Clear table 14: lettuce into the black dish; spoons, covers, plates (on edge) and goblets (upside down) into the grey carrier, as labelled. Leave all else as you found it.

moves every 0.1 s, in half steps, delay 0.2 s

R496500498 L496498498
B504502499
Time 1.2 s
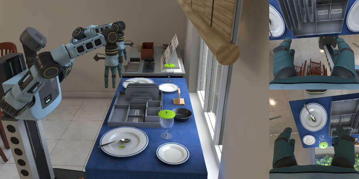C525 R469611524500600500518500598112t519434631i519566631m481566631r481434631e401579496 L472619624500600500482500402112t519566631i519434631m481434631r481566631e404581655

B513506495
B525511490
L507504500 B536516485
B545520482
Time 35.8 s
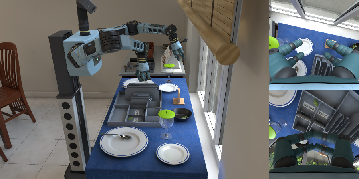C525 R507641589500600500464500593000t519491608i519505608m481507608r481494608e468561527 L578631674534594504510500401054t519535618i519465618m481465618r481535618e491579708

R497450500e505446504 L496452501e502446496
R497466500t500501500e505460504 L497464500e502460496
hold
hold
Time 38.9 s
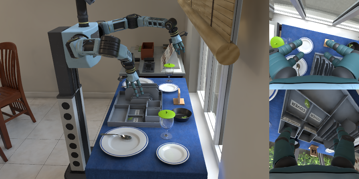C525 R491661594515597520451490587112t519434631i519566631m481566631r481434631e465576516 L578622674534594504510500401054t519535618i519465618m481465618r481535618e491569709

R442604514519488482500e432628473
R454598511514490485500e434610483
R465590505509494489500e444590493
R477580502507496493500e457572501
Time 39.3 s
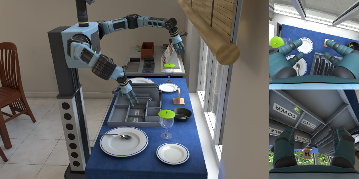C525 R482678597522592532444485581112t519434631i519566631m481566631r481434631e456597511 L578622674534594504510500401054t519535618i519465618m481465618r481535618e491569709

R487570499e472552505
R494560499e480544509
R497546500e485534510
R497534500e489526508
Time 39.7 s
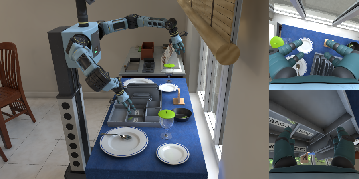C525 R478690598524590536441484579112t519434631i519566631m481566631r481434631e450606512 L578622674534594504510500401054t519535618i519465618m481465618r481535618e491569708

R497524500e492518506
R499514498
R499508498
hold
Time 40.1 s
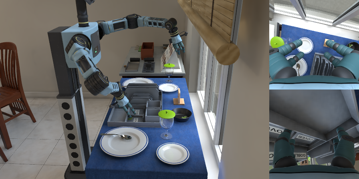C525 R478695598524590537441484579112t519434631i519566631m481566631r481434631e449610512 L578622674534594504510500401054t519535618i519465618m481465618r481535618e491569708

R502502499
R505502497
R511502492
R518500487
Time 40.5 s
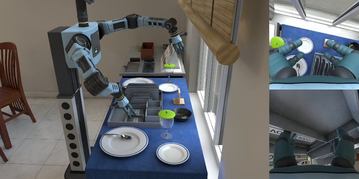C525 R478696598525590536441484579112t518434631i519566631m481566631r481434631e449610513 L578622674534594504510500401054t519535618i519465618m481465618r481535618e491569708

R522500482
R523500481
R523500481
R526500482
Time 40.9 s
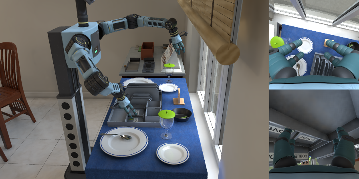C525 R481696596525590536441484579112t518434631i519566631m481566631r481434631e449609512 L578622674534594504510500401054t519535618i519465618m481465618r481535618e491569708

R524500483
R523500484
R517500486
R512500489
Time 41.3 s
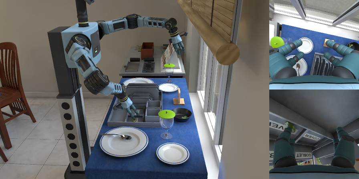C525 R485696593525590536441484579112t518434631i519566631m481566631r481434631e449607511 L578622674534594504510500401054t519535618i519465618m481465618r481535618e491569708

hold
hold
R500496500
R500490500
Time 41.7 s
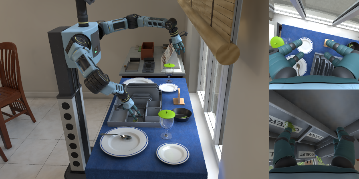C525 R487696591525590536441484579112t518434631i519566631m481566631r481434631e449606511 L578622674534594504510500401054t519535618i519465618m481465618r481535618e491569708

R498480501t501500499
R498472501
R498472501t500499500
R498478501t500500501
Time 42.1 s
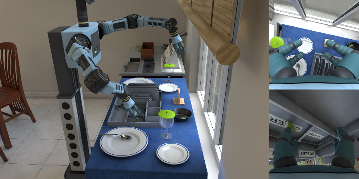C525 R487695591525590536441484579112t519434631i519566631m481566631r481434631e449606511 L578622674534594504510500401054t519535618i519465618m481465618r481535618e491569708

Re506490498
hold
hold
hold
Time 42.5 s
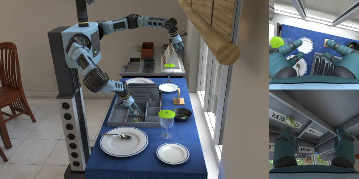C525 R487692591525590536441484579112t519434631i519566631m481566631r481434631e449604510 L578622674534594504510500401054t519535618i519465618m481465618r481535618e491569708

hold
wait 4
Rt500507500i500492500m500493500r500507500
Rt500512500i500488500m500488500r500512500
R499500498497500500500i500489500r500512500
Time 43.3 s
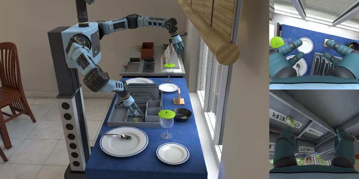C525 R487692591525590536441484579112t519434632i519566631m481566631r481434631e449604510 L578622674534594504510500401054t519535618i519465618m481465618r481535618e491569708

R500500497497502500500t500510499i500489499m500490499r500511499
R504500495t500510499i500489499m500490499r500511499
R505500494497502500500t500510497i500489498m500489498r500511496
R507500493t500512488i500488489m500488490r500513488
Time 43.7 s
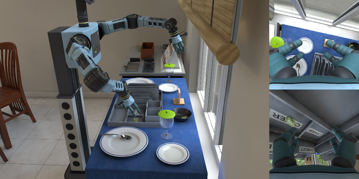C525 R487692591525590535441485580087t519449631i519552631m481552631r481449631e450604510 L578622674534594504510500401054t519535618i519465618m481465618r481535618e491569708

R506498491494502499500t500517482i500484484m500485485r500518482
R507498490t500514484i500485483m500485483r500515484
R507498490494502499500t500510489i500488487m500488487r500511488
R509496489494502499500t500508494i500491491m500491491r500509493
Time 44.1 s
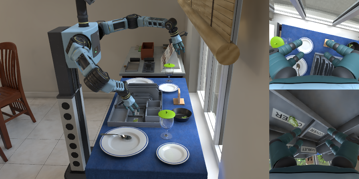C525 R489692590525591534442486580052t518467617i519535620m481536621r481467619e450603510 L578622674534594504510500401054t519535618i519465618m481465618r481535618e491569708

R511496487494502499500t500501500i500499499m500499499r500501499
R511496487494502499500t500502499i500496498m500496498r500503498
R512496486493502497500t500503499m500498498r500502499
R512496486493502497500t500502498i500498498
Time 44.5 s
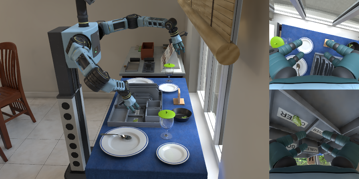C525 R490691588526591531443488581034t519475610i519526610m481526611r481475610e450603510 L578622674534594504510500401054t519535618i519465618m481465618r481535618e491569708

R512496486493502497500t500502499i500498499m500498498r500502499
R511496487494504499500i500498499m500500499r500502499
R511498487494504499500t500503499i500495498m500497499r500504498
R511500487494504499500t500501500i500499500m500498500r500501500
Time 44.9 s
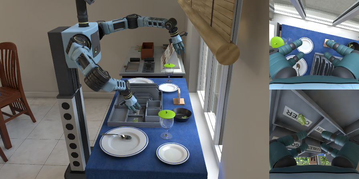C525 R492691586527592527444492582029t519477609i519523609m481524609r481477609e450602510 L578622674534594504510500401054t519535618i519465618m481465618r481535618e491569709

R511504487493502497500r500499500
R511506487493502497500t500499501
R511510487
R508512487494502499500
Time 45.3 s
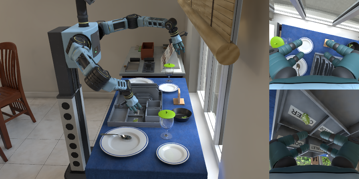C525 R494691584528593524445495583026t519479609i519521609m481522609r481479609e451602510 L578622674534594504510500401054t519535618i519465618m481465618r481535618e491569709

R507514490494502499500
R506514491
R506516491496502498500
R504516492497502500500e510502507
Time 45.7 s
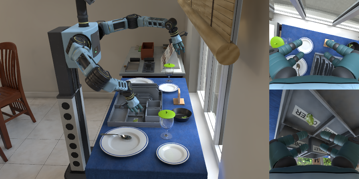C525 R496693582529593521446498584027t519478609i519522609m481522609r481478609e451603511 L578622674534594504510500401054t519535618i519465618m481465618r481535618e491569709

R504514495497502500500
R504510495
R502508496
hold
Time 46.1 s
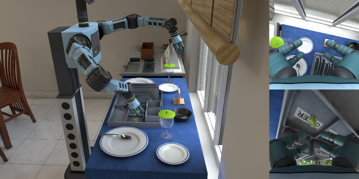C525 R497696580529594519447499585027t519478609i519522609m481522609r481478609e453604512 L578622674534594504510500401054t519535618i519465618m481465618r481535618e491569709

hold
hold
hold
R497510500497498502500
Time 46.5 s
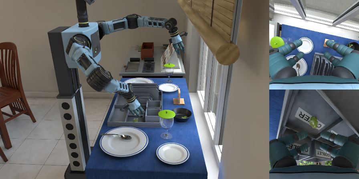C525 R498696580530594519447500585027t519478609i519522609m481522609r481478609e453604512 L578622674534594504510500401054t519535618i519465618m481465618r481535618e491569709

R497520500495498503500
R496532498496496505500
R496538498496498505500
R496536498498498504500
R496532498
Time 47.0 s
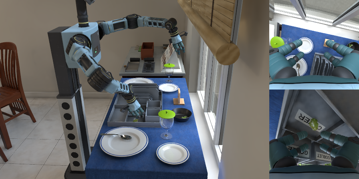C525 R497700580527595518446500584027t519478609i519522609m481522609r481478609e454606513 L578622674534594504510500401054t519535618i519465618m481465618r481535618e491569709

R497522500
R498516501
hold
Rr500500501
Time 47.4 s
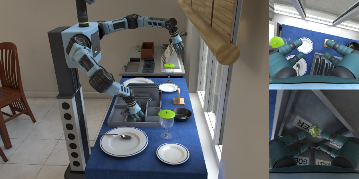C525 R497705580526595517445500584027t519478609i519522609m481522609r481478609e454608515 L578622674534594504510500401054t519535618i519465618m481465618r481535618e491569709

hold
hold
Rt500505500i500496500m500495500r500504500
hold
Ri500496500m500495500r500505500
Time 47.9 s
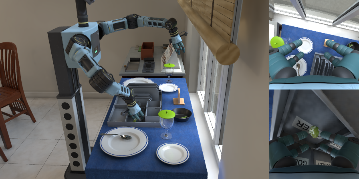C525 R497705580526595517445500584027t519478609i519521609m481522609r481479609e455608515 L578622674534594504510500401054t519535618i519465618m481465618r481535618e491570708

Rt500504501i500496501m500495500r500504500
Rt500504501i500496501m500495500r500504500
Rt500504501i500496501m500495500r500504500
Rt500504501i500496501m500495500r500504500
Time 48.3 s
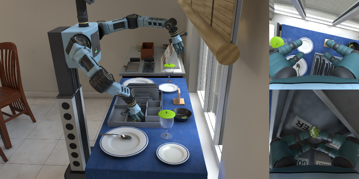C525 R497705580526595517445500584015t519485608i519516608m481516609r481484609e455608515 L578622674534594504510500401054t519535618i519465618m481465618r481535618e491569708

Rt500499501i500501501m500495501r500504501
Rm500495500r500504500
Rm500495500r500505500
Rm500495500r500505500
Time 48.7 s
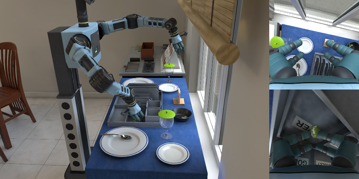C525 R497705580526595517445500584013t519486609i519515609m481510609r481488609e455608515 L578622674534594504510500401054t519535618i519465618m481465618r481535618e491569708

Rr500505500
Ri500500501m500500499r500501500
Rt500501499i500498499m500498497r500502498
Rt500502499i500496498m500496496r500503497
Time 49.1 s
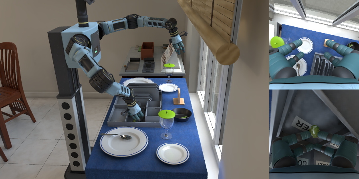C525 R497705580526595517445500584013t519486608i519515608m481506609r481493609e455608515 L578622674534594504510500401054t519535618i519465618m481465618r481535618e491569708

Rm500496497
R496502498
R496498498i500497499
R497490500
R497476500
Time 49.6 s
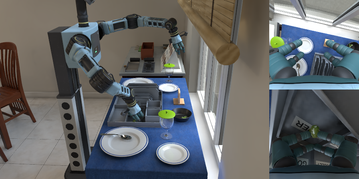C525 R497705580526595517445500584012t519486608i519515608m481505608r481493608e455608515 L578622674534594504510500401054t519535618i519465618m481465618r481535618e491569708

R497454500e501474487
R497432500t500501500i500499500m500498499r500501499
R498426501
R498434501
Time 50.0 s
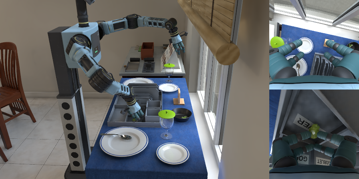C525 R497700580526595517445500584011t519487608i519514608m481505608r481493608e454605513 L578622674534594504510500401054t519535618i519465618m481465618r481535618e491569709

R498454501r500502499
R497474500i500498499m500497499
hold
Rm500498499
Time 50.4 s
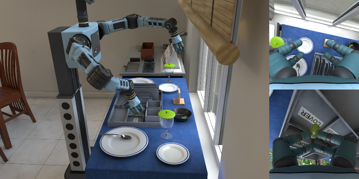C525 R497691580526595517445500584011t519487608i519514608m481505609r481493609e453601511 L578622674534594504510500401054t519535618i519465618m481465618r481535618e491569709

hold
hold
R513490501499504498500 L485508506500500503500t500489491i500511491m500511491r500489491
R533478501500510497500 L471520511499500506500
R567458501501520492500e521488509 L443540520498500511500t500490493i500510492m500510492r500490492
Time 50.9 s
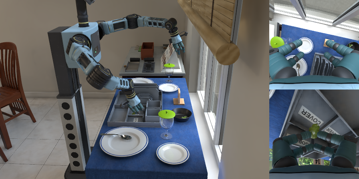C525 R497690580526595517445500584011t519487608i519514608m481505609r481492609e453601510 L578622674534594504510500401049t519532616i519467617m481467617r481533616e491569709

R596444501504528488500e530484515 L419560531498498518500t500499500i500501499m500501499r500499499
R626444501504534482500e540488526 L397578538497498524500t500498499i500504498m500504498r500496498
R644450503505540479500e549498539 L384588543497498527500t500499499i500501499m500501499r500499499
R658468501505542479500e557508553 L378594545496498530500t500497498i500504498m500504498r500496498
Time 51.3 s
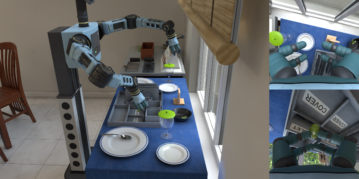C525 R510684580533593515456501590011t519487608i519514608m481505609r481492609e457599512 L567630678527596503511500401033t519524610i519475610m481475610r481525610e487572717

R665482501505544479500e562518567 L374596547496498530500t500499500i500501500m500501500r500499500
R668496501505544479500e564524580 L373596546495498531500t500499500i500503499m500503499r500497499
R668506501504544478500t500502499m500497498r500503498e561532594 L373596546495498531500t500501500i500500501m500500501r500500501
R663526502504544478500i500497499e560540612 L373596546495498531500t500498499i500503499m500503499r500498499
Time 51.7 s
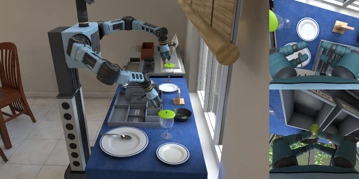C525 R536680580545589508478502597011t519487609i519514608m481505609r481492609e466600521 L548645685513599501512500401028t519522609i519478609m481478609r481522609e480576728

R654544503504542478500r500504498e555548633 L371596547496498530500t500500501i500500501m500500501r500500501
R634562503503538480500t500502499i500496498m500496498e542552646 L371598547498498531500t500498500i500503499m500503499r500497499
R606572501503530483500e530552653 L371598547498496531500t500500501i500500501m500499501r500500501
R566566500501520487500 L373596546496496530500m500499500
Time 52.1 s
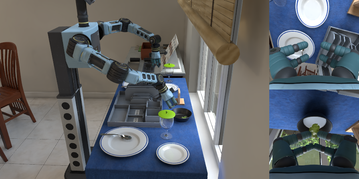C525 R561685580554584499500501600011t519487608i519514609m481505609r481493609e475607540 L529660692497600499513500401026t519521609i519479609m481480609r481521609e472580736

R532554500 L372596544496498530500i500499500
R509534499 L374594543496498530500i500499500r500501500
R499518498500502497500 L374594543496498530500
Ri500497498 L380590541495498528500
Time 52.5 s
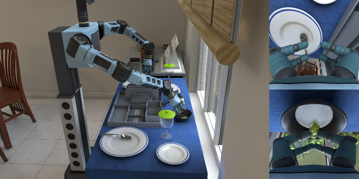C525 R570694580558581494509500600011t519487609i519514609m481505609r481493609e476612556 L509676699482598497514500401026t519521609i519479609m481479609r481521609e465585740

Ri500498499m500498499r500502499 L388584540497498527500
L410568532498498521500
Rm500498498 L433550523499498516500
L458528513
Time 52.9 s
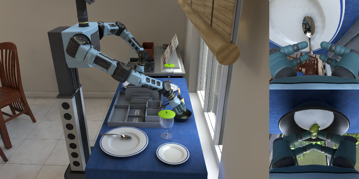C525 R570695580558581494510500600011t519487608i519514609m481505609r481493609e476613557 L491689705468595495515500401026t519521609i519479609m481479609r481521609e461589742

hold
hold
hold
hold
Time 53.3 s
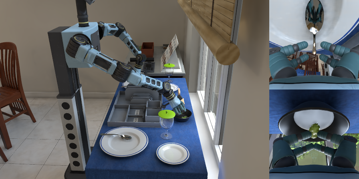C525 R570695580558581494509500600011t519487608i519514609m481505609r481493609e476613558 L486693707464593494516500401026t519521609i519479609m481479609r481521609e460590743

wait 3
R497496495
hold
hold
R496498498
hold
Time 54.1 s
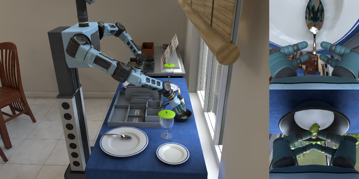C525 R570695580558581494509500600011t519487608i519514609m481505609r481493609e476613557 L486693707464593494516500401026t519521609i519479609m481479609r481521609e460590743

hold
Rt500501500i500499499m500499499r500501499 L496510498
Rt500499500i500500499m500501500r500501500 L495522496e519504489
Rt500498500i500502500m500502500r500498500 L494536495e521514485
Rt500495500i500505500m500504500r500495500 L494546495e526518482
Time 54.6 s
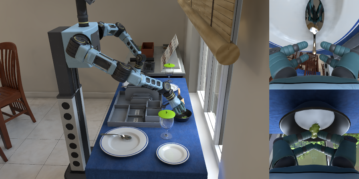C525 R570695580558581494509500600011t519487609i519514609m481506609r481492609e476613557 L486694707464593494516500401026t519521609i519479609m481479609r481521609e460590742

Rt500490501i500510501m500515500r500486500 L495546496
R497496500t500481509i500521510m500525506r500477506 L495542496
R496488498t500483509i500517509m500525508r500477508 L497530500
R496478498i500511506r500484507 L498522497
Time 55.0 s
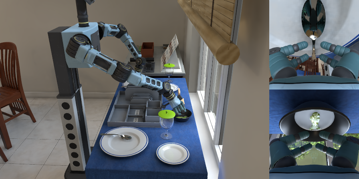C525 R570695580558581494509500600031t519476612i519524612m481518611r481481611e476613557 L486701706464593494516500401026t519521609i519479609m481479609r481521609e464593740

R496460498
R496448498m500503501
R498448497
R499456498
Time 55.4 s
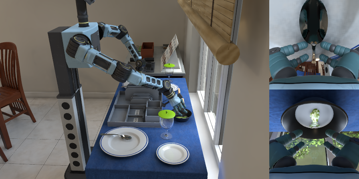C525 R570691580558581494510500600053t519465618i519535618m481535617r481465618e477611552 L485704706464593494516500401026t519521609i519479609m481479609r481521609e465594738

R497472500
hold
hold
hold
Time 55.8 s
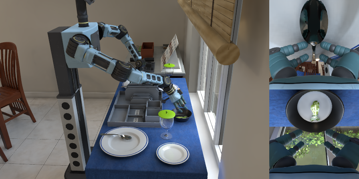C525 R570685580558581494510500600053t519465618i519535618m481535617r481465618e477609549 L485704706465593494516500401026t519521609i519479609m481479609r481521609e465594738

hold
R489486495500500503500t500507494i500493494m500493494r500507494 Lt500496500i500505500m500505500r500495500
R477468489500500507500t500511491i500489491m500489491r500511491 Lt500495500
R456436480503502515500t500510492i500490492m500490492r500510492 Lm500505500r500495500
R434410469503502522500t500505498i500496498m500496498r500505498e486446412 L497498500t500496501i500504501m500505500r500495500
